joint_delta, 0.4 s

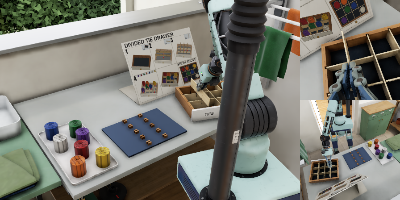R joints 0 39 -28 115 -67 -27 60, 607 -174 101, 62 -3 -79, -5 -100 0, 2. Torso joints 386. Base. Camera -555 484 816, 81 -29 -51, -33 -94 1

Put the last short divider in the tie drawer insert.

R489539486496551474465498 B500500500
